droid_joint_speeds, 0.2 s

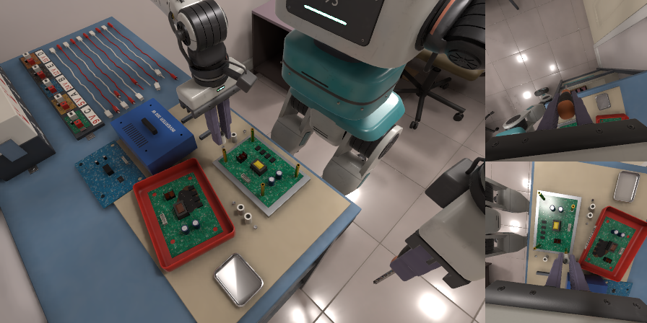R joints 101 23 -95 107 100 -87 -7, 394 -51 132, 0 0 -100, 100 0 0, 16. L joints 142 64 -125 103 113 -99 114, 406 362 253, 0 0 -100, 98 -18 0, 29. Torso joints 324. Base. Camera 615 302 614, -35 -45 -82, -74 67 -5

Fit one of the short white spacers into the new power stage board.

[-0.04, 0.00, -0.02, 0.01, -0.04, 0.03, 0.00, 1.00, 0.00, 0.00, 0.00, 0.00, 0.00, 0.00, 0.00, 1.00, 0.000, 0.000, 0.000, 0.00]
